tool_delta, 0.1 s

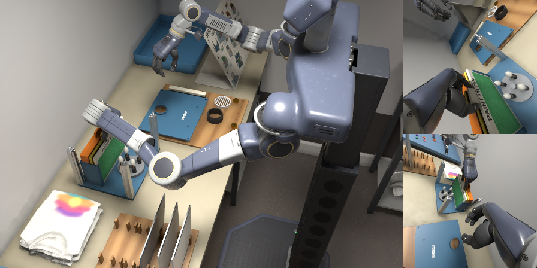R -128 972 1263, 0 100 0, -85 0 -53, 27, tips 15 25 125, 24 67 125, 6 68 125, -10 40 66, -22 39 60. L -324 1070 1044, -30 95 8, -30 -1 -95, 25, tips 14 -18 125, 14 -72 125, 6 -45 62, -10 -42 56, -22 -41 51. Base. Camera 2055, 0 72 69, 100 0 0

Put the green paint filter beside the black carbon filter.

R500500500500500500501t500500500m500500500r500500500l500500500 L501500500500500500503t500503500i500498500m500500500r500500500l501501501 B500500500
